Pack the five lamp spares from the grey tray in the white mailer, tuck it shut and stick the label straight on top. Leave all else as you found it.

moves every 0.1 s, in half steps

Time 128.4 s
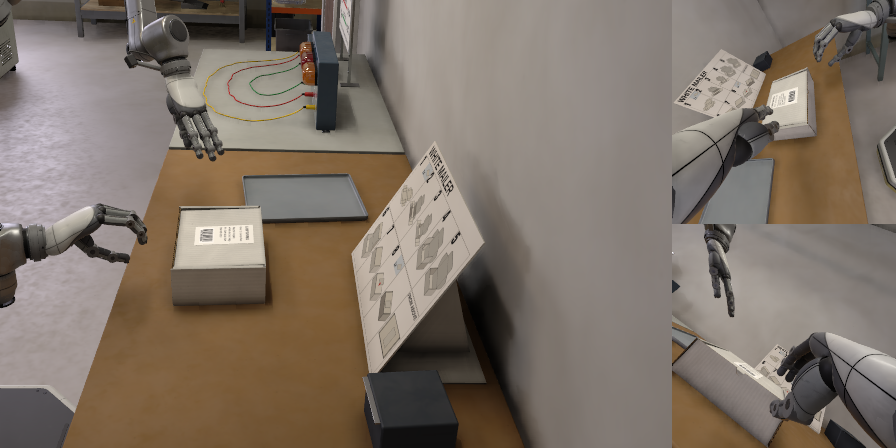C527 R416668546575560529556420522038t514523634i525578635m506578636r489579631e311664458 L424651633493599508439489579039t530395601i529345605m505335610r481343605e378538700

R498478469502498497500t499496500i500504500m500505500r500504500e493478472
R496478469t500499500i500501500m500501500r500501500
R496476469502498497500t499495500i500505500m500504500r500504500
R496476472501498496500t500498500i500502500m500501500r500502500
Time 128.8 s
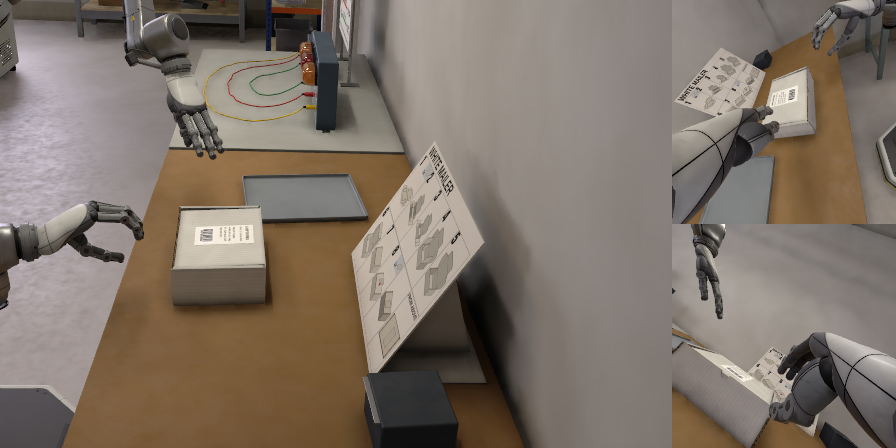C527 R415663540575558531554419522045t514520634i525582635m506582636r488582631e309659453 L424651634493599509439488579039t530395601i529345605m505335610r481343605e376538701

R495480476t499495500i500505500m500504500r500505500
R495486484t499494500i500506500m500507500r500507500
R498492493501500498500t499491499i500509500m500510499r500509500 L499500502
R498498499t498490499i500510500m500511499r500510500
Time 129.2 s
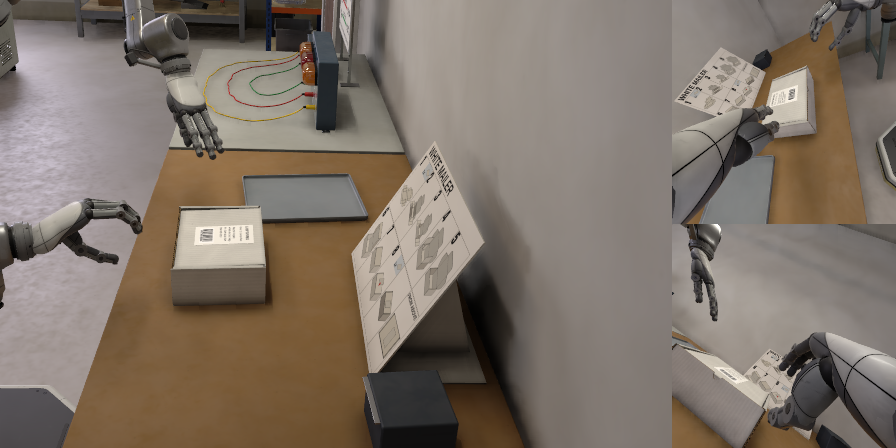C527 R415660537575557532553418522061t512512634i525590635m506590635r488590631e307656450 L424651634493599509439488579039t530395601i529345605m505335610r481343605e376538701

Rt498489500i500511500m500511500r500511500
Rt498489500i500511500m500511500r500511500
Rt499491500i500509500m500508500r500509500
hold
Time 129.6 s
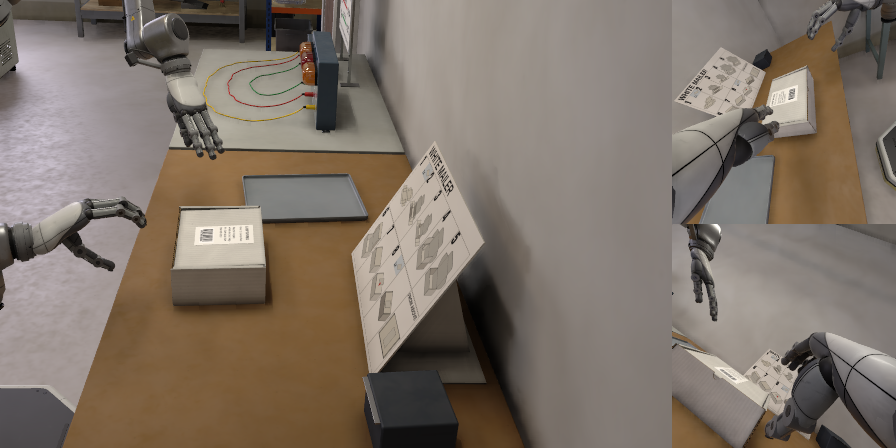C527 R415660537576557532553418522087t510500634i525603635m507603635r488603631e307656450 L424651634493599509439488579039t530395601i529345605m505335610r481343605e376538701

R496498499
hold
hold
hold
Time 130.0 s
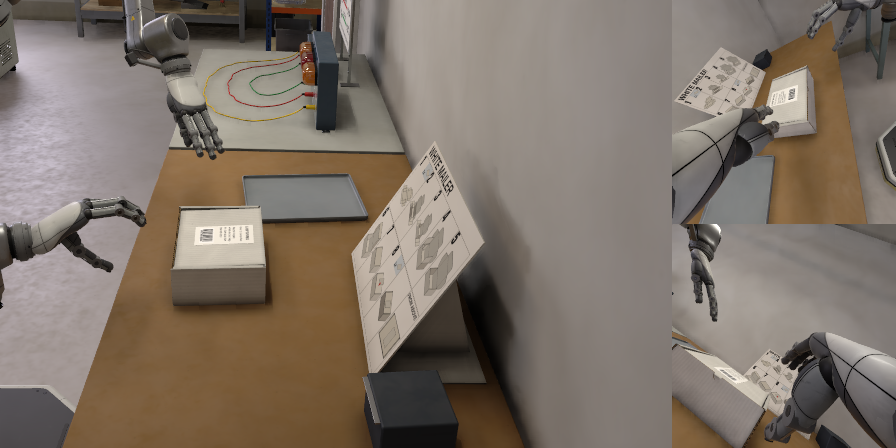C527 R415660537576557532553418522089t510498634i525604635m507603635r488604631e307656450 L424651634493599509439488579039t530395601i529345605m505335610r481343605e376538701

hold
hold
hold
hold
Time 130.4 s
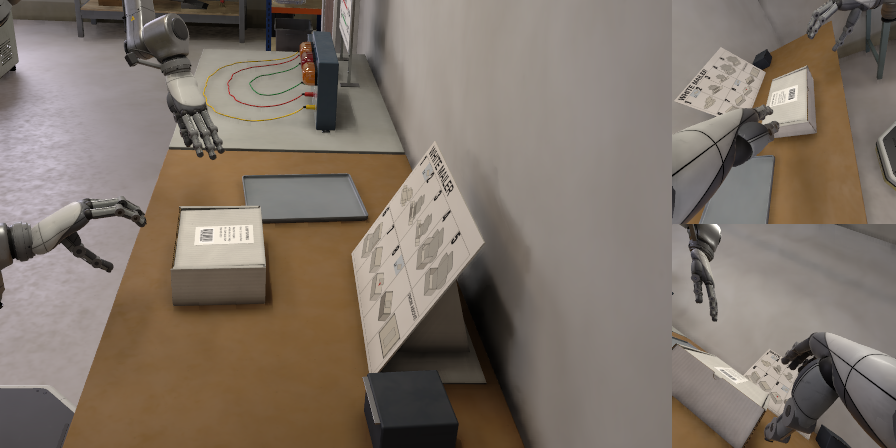C527 R415660537576557532553418522089t510498634i525604635m507603635r488604631e307656450 L424651634493599509439488579039t530395601i529345605m505335610r481343605e376538701

hold
hold
hold
hold
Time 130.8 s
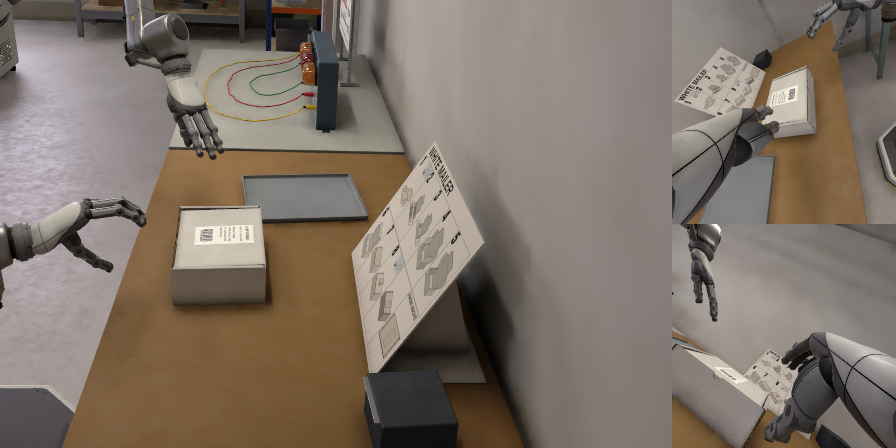C527 R415660537576557532553418522089t510498634i525604635m507603635r488604631e307656450 L424651634493599509439488579039t530395601i529345605m505335610r481343605e376538701

done
